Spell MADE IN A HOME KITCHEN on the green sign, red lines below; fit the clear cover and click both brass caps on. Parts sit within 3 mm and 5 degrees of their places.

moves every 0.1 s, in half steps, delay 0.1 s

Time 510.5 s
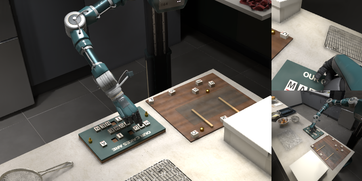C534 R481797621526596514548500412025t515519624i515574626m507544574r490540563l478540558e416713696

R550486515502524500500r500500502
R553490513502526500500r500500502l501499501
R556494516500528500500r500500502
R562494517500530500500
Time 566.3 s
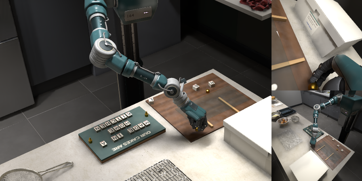C534 R542808613500600500592500462010t515534624i524558625m506559625r490541557l479540552e447722640

R486524496
R498518502
R502506502500500502500r500501499l500501499
hold
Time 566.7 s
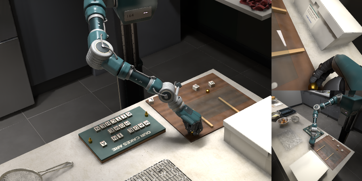C534 R539812612500600500592500462010t515534624i524558625m506559625r490541557l478541552e446723640

hold
Rt501511497i499494498m500495498r500501500
Rt500504499i500498499m500498499r500501500
Rt500499500i500501500m500501500r500499500
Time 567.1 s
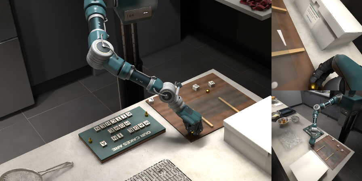C534 R539812612500600500592500462010t515534624i524558625m506559625r490542556l478542551e447723640

Rt500499500r500499500
Rt500498500i500502500m500502500
Rt500498500i500503500m500502500
Rt500495500i500507500m500506500r500500502l500499501
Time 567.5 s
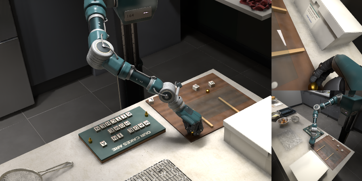C534 R539812612500600500592500462015t514531625i524561625m506562625r490542556l478542551e447723640

Rt500494500i499508500m500507500r500500504l501498503
Rr500499503l501498506
Rr500499506l500499503
Rt501499500l500500502
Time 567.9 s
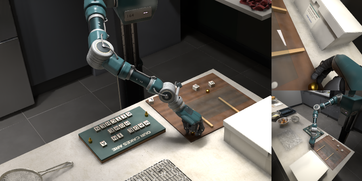C534 R539812612500600500592500462028t514526624i524568625m506568625r490541560l479540555e447723640

Rr500500504l500500502
R499496504r500500502
R499484504r500500502
R502470502l500500502
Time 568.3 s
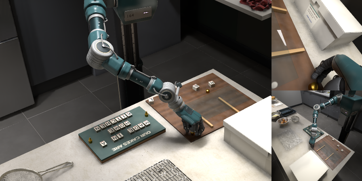C534 R539811612500600500593500462028t515525624i523569625m506569625r490540565l478540557e446723640

R502452502e493468489
R499442504
R499444504
R501460504l501499501
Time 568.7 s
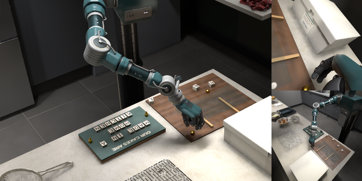C534 R539800612500600500592500462029t515525624i523569625m506569625r490540566l478540559e443716638

R501480504
hold
hold
hold
Rt500499500i500501500m500499500
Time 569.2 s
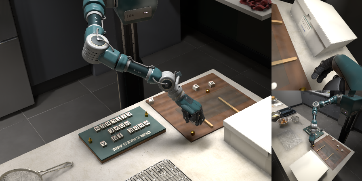C534 R539798612500600500592500462029t515525624i523569625m506569625r490540566l479539560e443715637

Rt500491501i499511502m499492496
Rt500478502i497523502m499478477
Rt500472500i496531499m500477461
Rt500472497i495525496m501487460
Ri494514496m501496473
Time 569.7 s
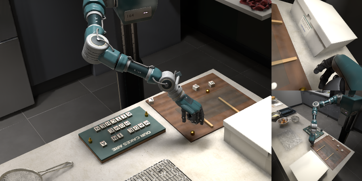C534 R539798612500600500592500462049t515506626i521591628m505547602r490540566l479539560e443715637

Rm500500488
Rm500499495
Rm500500498
hold
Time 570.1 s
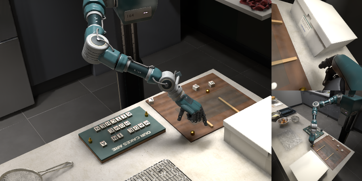C534 R539798612500600500592500462071t515488623i515605624m506544574r490540566l479539560e443715637

hold
R505500519500506498500t500509502i500490502
R511500540498510498500i500489502
R519502565499516496500t500508501
R525500582497522494500t500505500i500495500
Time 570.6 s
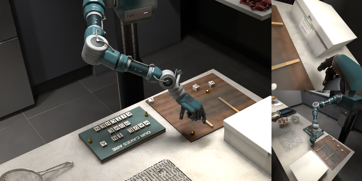C534 R540798617501600499591499458059t515496625i515596626m506544574r490540566l479539560e442716638

R529502593495526493500i500496500
R529502593495528493500t500504500i500496500e515556520
R531502593495528493500t500504500i500496496e527554524
R531500593495528493500t500504499i500496495e535554527
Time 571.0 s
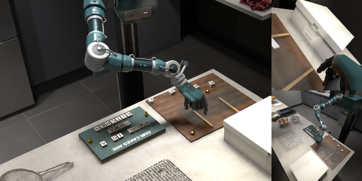C534 R547798636506600496580493440050t515501625i515589625m506544574r490540566l479539560e444729642

R531500595493528493500t500504497i500495493e544554532
R529502595493528493500t500505494i500496493e552554535
R529504595493526493500t500504493i500496492e559550541
R529506593495526495500t500503494i500496493
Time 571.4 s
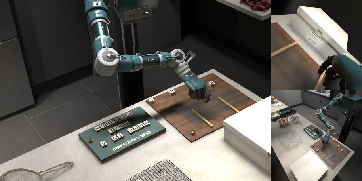C534 R553798655510599490566486426041t515508619i515583615m506544574r490540566l479539560e454740649

R530508591495526495500t500505491i501496493
R529514585492524497500t500505492i501495495e561556567
R521518566494518497500t500505493i501496497e541556566
R514520542496512499500t500505495i500496499e519550555
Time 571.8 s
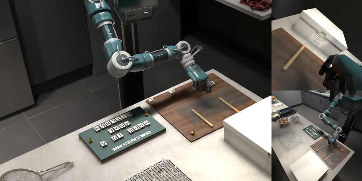C534 R558801671510598484552481417032t516514610i516577608m506544574r490540566l479539560e466751662

R505514519498506500500i500495500e505530533
Rt501505498i501495500
Rt501505500i501495500
Rt501505500i501495500
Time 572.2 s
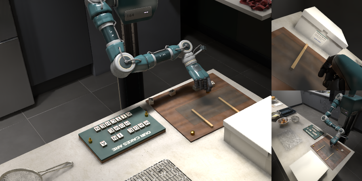C534 R559802673510598483550480416024t516518606i517572608m506544574r490540566l479539560e467755666

Ri500495500
Rt500502500i500495500
Rt500502500i500495500
Rt501504500i501495500
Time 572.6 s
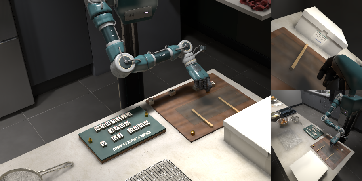C534 R559802673510598483550480416016t517523607i517565608m506543574r490540566l479539560e467755666

Rt501504500i501495500
Rt501504500i501495500
Rt500504500i500495500
Rt500504500i500495500
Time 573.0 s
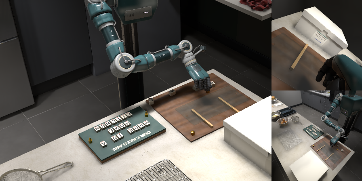C534 R559803673510598483550480416008t518528607i518559608m506543574r490540566l479539560e466755666

Rt500504500
Rt500504500
Rt500504500
Rt500504500
